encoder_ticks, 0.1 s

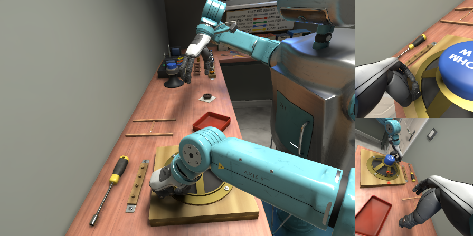R joints 123 50 -71 123 94 -83 43, 459 -136 1063, 0 0 -100, 83 56 0, 81, tips 15 -1 124, 21 94 126, 4 95 126. L joints 115 51 -103 101 82 -55 43, 593 208 876, -15 -12 -98, -97 23 12, 0, tips 18 -36 106, 18 -57 108, 7 -45 63. Torso joints 177. Base. Camera 575 529 1310, -3 -85 -53, -99 10 -10
3450,2620,1236,3444,3113,1104,2533,81,15,-1,124,21,94,126,4,95,126,3351,2632,881,3192,2981,1418,2541,0,18,-36,106,18,-57,108,7,-45,63,177,0,0,2048

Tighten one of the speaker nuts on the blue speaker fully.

3450,2620,1236,3444,3113,1104,2533,81,15,-2,124,21,95,126,4,96,125,3349,2634,880,3200,2968,1429,2525,0,20,-57,93,23,-36,93,7,-45,63,177,0,0,2048
